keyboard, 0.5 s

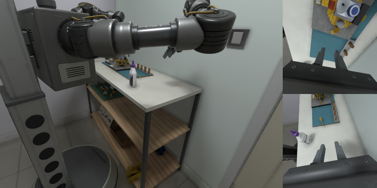R 160 126 808, -35 76 56, 81 -6 59, 31. L -113 192 1138, 17 97 -14, 78 -5 62, 31. Camera 1146, 2 43 90, 100 -4 0

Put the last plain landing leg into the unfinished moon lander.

L> d59 f63 s105 k17 q7 l15
